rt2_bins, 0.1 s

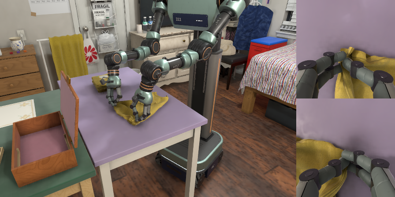R 634 -113 33, 31 30 -90, 11 -95 -28, 0, tips 0 -2 141, 12 2 143, -12 6 145. L 659 79 39, 23 -19 -95, 8 -97 21, 0, tips 0 3 141, 12 -7 144, -12 -8 144. Base. Camera 1228 676 563, -65 -60 -46, -67 74 -3

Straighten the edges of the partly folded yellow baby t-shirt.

0 128 128 128 128 128 128 255 128 128 128 128 128 128 128 128 128 128 130 128 125 128 128 255 128 128 128 128 128 128 128 128 128 128 128 128
